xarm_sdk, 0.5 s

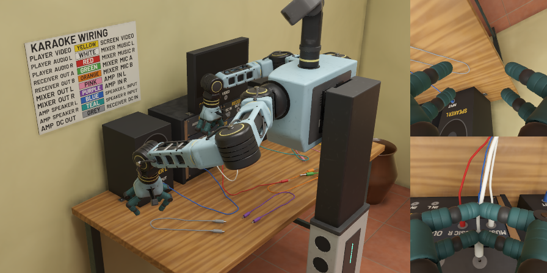R 471 -5 208, 5 0 -100, 1 100 0, 0, tips 19 -5 109, 19 7 109, -19 7 108, -19 -7 108. L 291 486 191, 27 -16 -95, 51 86 0, 57, tips 19 36 119, 19 -37 119, -19 -37 119, -19 36 119. Base. Camera -705 1323 1015, 61 -67 -41, -74 -67 -1
right.set_servo_cartesian([471.5, -5.0, 207.6, 179.8, 3.1, 179.4])
right.set_gripper_position(0)
right.move_thumb(18.6, -5.0, 109.1)
right.move_index(18.6, 6.9, 108.9)
right.move_middle(-18.6, 6.7, 108.2)
right.move_ring(-18.6, -7.0, 108.0)
left.set_servo_cartesian([291.3, 485.8, 190.8, -180.0, 17.9, 149.6])
left.set_gripper_position(433)
left.move_thumb(18.6, 36.5, 118.9)
left.move_index(18.6, -36.6, 119.3)
left.move_middle(-18.6, -36.9, 118.7)
left.move_ring(-18.6, 36.4, 119.0)
base.move(0.0, 0.0, 0.0)

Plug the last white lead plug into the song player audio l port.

right.set_servo_cartesian([484.1, -5.1, 211.7, 179.8, 3.3, 179.3])
right.set_gripper_position(1)
right.move_thumb(18.6, 2.5, 102.6)
right.move_index(18.6, -4.1, 99.9)
right.move_middle(-18.6, -3.3, 100.4)
right.move_ring(-18.6, 2.4, 100.0)
left.set_servo_cartesian([290.9, 485.8, 190.9, -179.9, 17.9, 149.6])
left.set_gripper_position(436)
left.move_thumb(18.6, 36.8, 118.6)
left.move_index(18.6, -36.9, 119.3)
left.move_middle(-18.6, -37.4, 119.3)
left.move_ring(-18.6, 36.2, 118.9)
